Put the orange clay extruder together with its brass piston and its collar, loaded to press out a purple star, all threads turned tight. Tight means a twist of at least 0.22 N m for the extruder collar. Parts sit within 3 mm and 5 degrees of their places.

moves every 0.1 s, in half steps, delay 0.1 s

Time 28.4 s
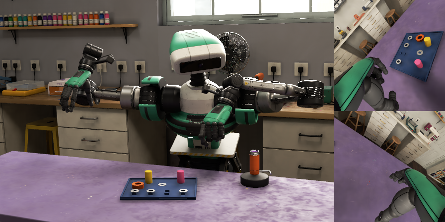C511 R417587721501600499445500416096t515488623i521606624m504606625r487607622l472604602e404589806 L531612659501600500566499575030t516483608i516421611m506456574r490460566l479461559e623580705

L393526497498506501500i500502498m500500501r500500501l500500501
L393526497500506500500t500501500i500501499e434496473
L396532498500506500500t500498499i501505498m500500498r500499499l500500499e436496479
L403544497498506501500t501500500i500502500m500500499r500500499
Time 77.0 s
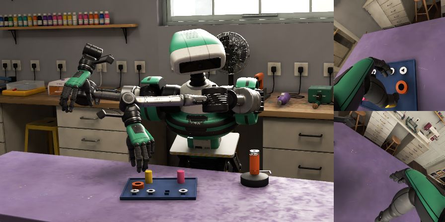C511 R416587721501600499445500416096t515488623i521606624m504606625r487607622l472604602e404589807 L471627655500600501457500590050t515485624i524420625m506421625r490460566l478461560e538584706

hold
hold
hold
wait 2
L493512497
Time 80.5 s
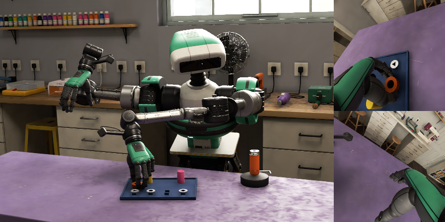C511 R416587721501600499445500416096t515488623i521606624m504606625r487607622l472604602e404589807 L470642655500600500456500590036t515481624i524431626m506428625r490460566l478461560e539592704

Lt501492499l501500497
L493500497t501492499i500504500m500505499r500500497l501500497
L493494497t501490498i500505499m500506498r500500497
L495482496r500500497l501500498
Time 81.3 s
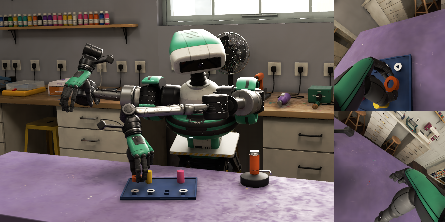C511 R416587721501600499445500416096t515488623i521606624m504606625r487607622l472604602e404589807 L470634655500600500457500590033t515479624i524431626m506430625r490460560l479461554e539589705

L530414498500478500500
L558430499502472499500t501486497i499507498m500507498r499499498l500499499e558452471
L580454500502470499500t501485497m500508498l500499499e586452459
L595476499502468499500e604456456
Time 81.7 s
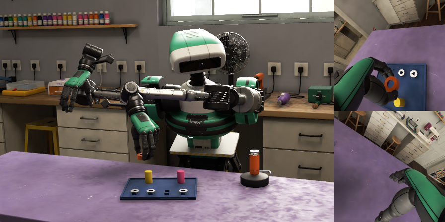C511 R416587721501600499445500416096t515488623i521606624m504606625r487607622l472604602e404589807 L478616656500600500444500583033t515479624i524431625m506430625r490459557l479460552e541580705

L602488502502468499500r500498499l500499499e611454463
Re499494491 L603492504502468499500e609446477
L603492504503468498500e604442491
L604492502504470499500e602438502
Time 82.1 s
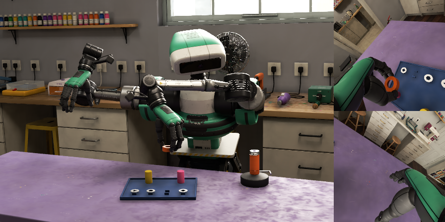C511 R416587721501600499445500416096t515488623i521606624m504606625r487607622l472604602e404589806 L500611656500600499426501567033t515479624i524431625m506430626r490457556l478459551e560570698

L604492502504470499500e598440511
L604496502503468498500e593444520
L602494502503468498500e587444529
L603492504502468499500e588454531
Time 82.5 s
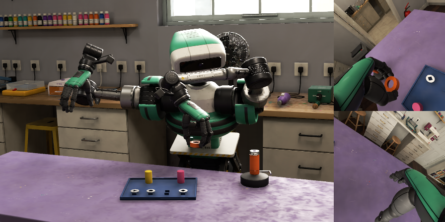C511 R416587721501600499445500416096t515488623i521606624m504606625r487607622l472604602e404589807 L523608657500600499413500549033t515479624i524431625m506430626r490457556l478458551e577558701

L604492505502468499500e593474525
L604492502503468498500e594492519
L603494501503468498500e594500519
L599500501502470499500e593506520
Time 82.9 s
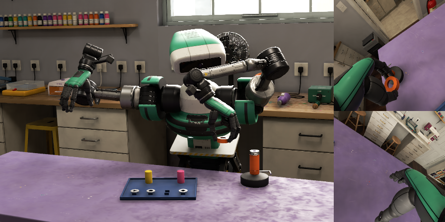C511 R416587721501600499445500416096t515488623i521606624m504606625r487607622l472604602e404589807 L546605658500600500404500528033t515479624i524431625m506430626r490457556l478458551e592552706

L596508504502474499500e591512522
L576522503502480499500e578522516
L544534501502488499500e556522510
L518536497
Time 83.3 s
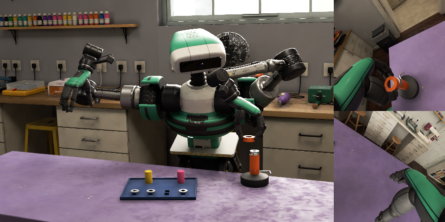C511 R417587721501600499445500416096t515488623i521606624m504606625r487607622l472604602e404589807 L566606659499600500400499509033t515479624i524431625m506430626r490457556l478458551e607554709

L503526498
L499516498
hold
hold
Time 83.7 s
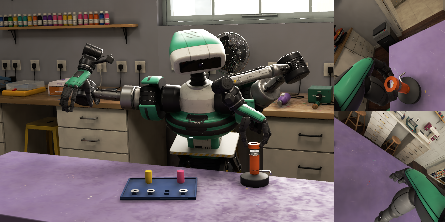C511 R416587721501600499445500416096t515488623i521606624m504606625r487607622l472604602e404589807 L569612659500600500400500507033t515479624i524431625m506430626r490457556l478458551e609556708

L496502498
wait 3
L499500498
hold
hold
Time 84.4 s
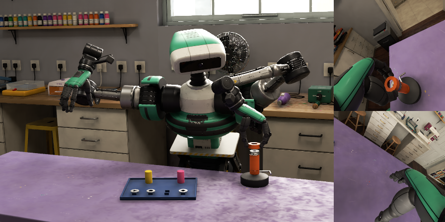C511 R416587721501600499445500416096t515488623i521606624m504606625r487607622l472604602e404589807 L569612659500600500400500507033t515479624i524431625m506430626r490457556l478458551e609556708

hold
L496510498
L498516497
L499518498
L499518498
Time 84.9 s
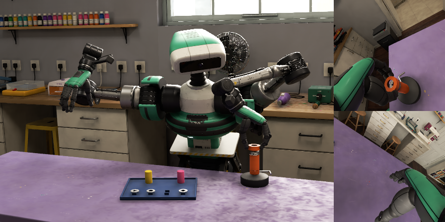C511 R416587721501600499445500416096t515488623i521606624m504606625r487607622l472604602e404589807 L569614659500600500400500507033t515479624i524431625m506430626r490457556l478458551e610557708

L497516500
L496512498
hold
L496504498500502500500
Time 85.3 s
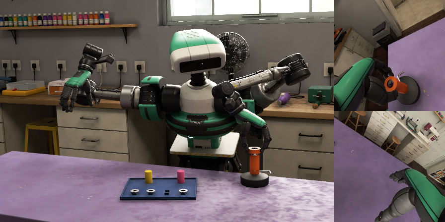C511 R416587721501600499445500416096t515488623i521606624m504606625r487607622l472604602e404589807 L569616659500600500400500507033t515479624i524431625m506430626r490457556l478458551e610558707

L496504498500516500500
L496504498500536500500
L496506498501564502500t499485497m500508497
L496506498501586502500
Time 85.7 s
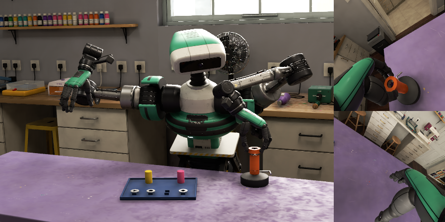C511 R416587721501600499445500416096t515488623i521606624m504606625r487607622l472604602e404589807 L569616659500600500403500526033t516479624i523431625m506430626r490457556l478458551e612558708

L494504499498598501500e599560536
L493504500498600501500e604580540
L494504499500600500500
L494504499500600500500e591588556
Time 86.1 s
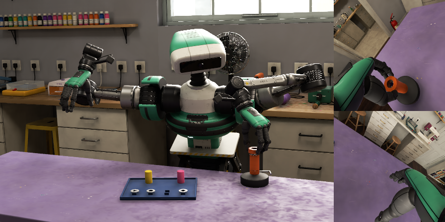C511 R417587721501600499445500416096t515488623i521606624m504606625r487607622l472604602e404589807 L569616659500600501444499583033t515478624i523431625m506430625r490457556l478458551e628567714

L496504501498600501500
L497504500498600501500
L497504500498600501500
L497504500498600501500t502485497m500509497
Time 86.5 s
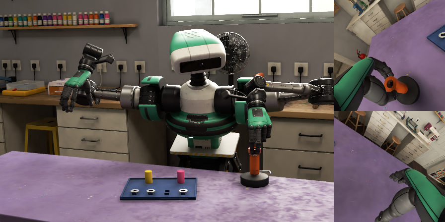C511 R416587721501600499445500416096t515488623i521606624m504606625r487607622l472604602e404589807 L569616659501600501515499599033t514478624i523431625m506430625r490457556l478458551e642581724

L497504500498600501500
L498504497500600500500
L498504497501598502500
L498506497501598502500
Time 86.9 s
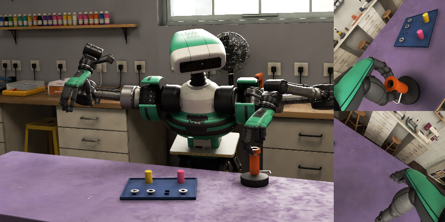C511 R416587721501600499445500416096t515488623i521606624m504606625r487607622l472604602e404589807 L569616660501600500578499562033t515479624i523431625m506431625r490457556l478458551e646587728

L499506498501600502500e481486477
L499506498500600500500
L498506497500598500500
L498506497502594499500e456484451
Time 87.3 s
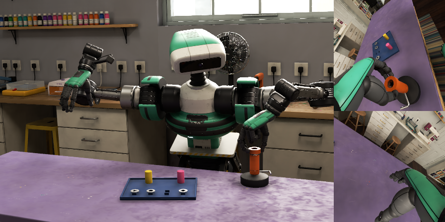C511 R416587721501600499445500416096t515488623i521606624m504606625r487607622l472604602e404589807 L568616660500600499600500493033t516479624i523431625m506431625r490457556l478458551e641584721

L498506497502574499500
L498506497502550499500
L498504497502526499500
hold
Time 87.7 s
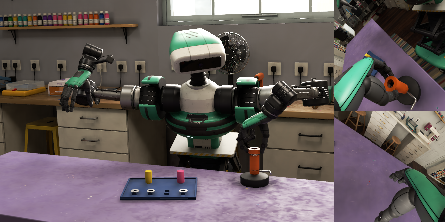C511 R416587721501600499445500416096t515488623i521606624m504606625r487607622l472604602e404589807 L568616660499600499585500447033t517479624i524431625m506431625r490457556l478458551e631581712

Lt498485497
hold
L498506497t498488498i500505500m500506499
L498506497500504500500t500496500i500502500m500502500
Lt500501500i500499500m500499500
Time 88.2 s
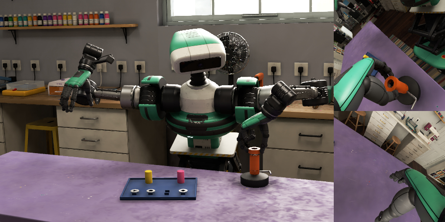C511 R416587721501600499445500416096t515488623i521606624m504606625r487607622l472604602e404589807 L568616660499600500584500446033t516479625i524431626m506431625r490457556l478458551e630580711

L498506497502490499500t500501500
L498504497502468499500t500502500i500498500m500498500e531506530
L499502498499436498500t500502500i500498500m500497500
L499502498499412498500t500505500i500493500m500494500r500501501l500501501
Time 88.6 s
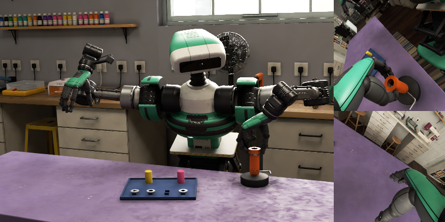C511 R416587721501600499445500416096t515488623i521606624m504606625r487607622l472604602e404589807 L568617659500600500592500460037t516481625i524429626m506429625r490457556l478458551e632581712

L497500500500402500500i499492500m500493500r500501502
L496500501501400502500t499503500i500494500r500502506l501502505
L494500499498400501500r500501504l501501504
L496500498498400501500r500501507l501502504
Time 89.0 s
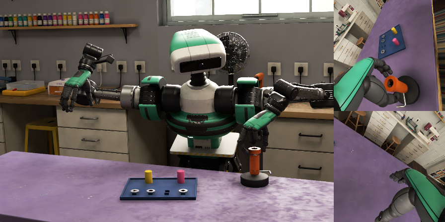C511 R417587721501600499445500416096t515488623i521606624m504606625r487607622l472604602e404589807 L569617660500600501595499531049t516485625i524421626m506422625r490459560l478460554e643585724

L496500498500400500500l500500504
L494502499500400500500r500501504l500500504
L494502499500400500500e501490504
Re500494493 L496502498499398498500
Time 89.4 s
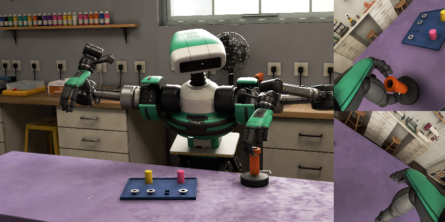C511 R416587721501600499445500416096t515488623i521606624m504606625r487607622l472604602e404589807 L568617660499600500548500588049t516486625i524421626m506421625r490460565l478461559e646588729

L496500498500398497500e476462473
L498506497503400498500
L497498495500400497500e453450457
L498502497502398496500
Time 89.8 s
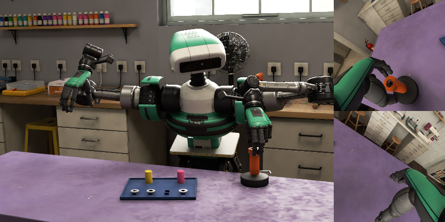C511 R416587721501600499445500416096t515488623i521606624m504606625r487607622l472604602e404589807 L568617660499600500475500597049t516486625i524421626m506421625r490460566l478461559e639579721

L498502497502398496500e436458454
L498504497502398496500e436462462
L498502497502398496500e439460472
L498502497503398498500e439456482
